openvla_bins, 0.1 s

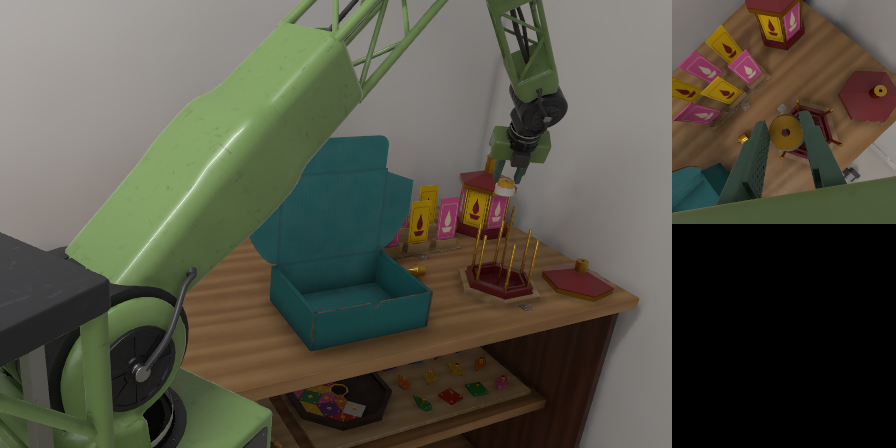R 368 -96 1420, -4 57 82, 99 10 -2, 34. Base. Camera 681, 9 -92 -39

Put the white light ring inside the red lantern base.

133 132 127 128 127 128 60 128 128 128
